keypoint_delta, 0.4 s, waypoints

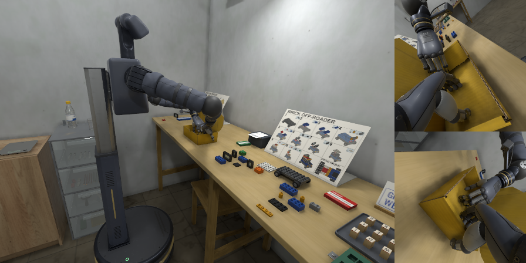R 103 443 1196, 39 89 21, -53 3 85, 43, tips 15 15 125, 21 76 126, 4 70 126, -13 69 122, -28 73 109. L 10 460 1305, 1 100 0, -51 0 86, 56, tips 16 -12 124, 21 -82 125, 4 -84 125, -13 -86 122, -28 -88 109. Base. Camera 477, 1 32 95, 100 -3 0

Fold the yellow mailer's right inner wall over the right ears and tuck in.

R504511495500497515513496494t500509499i500496500m500497500r500498500l500496500 L498521505495501502499501494t499503501i500498500m500499500r500500500l500501500 B500500500
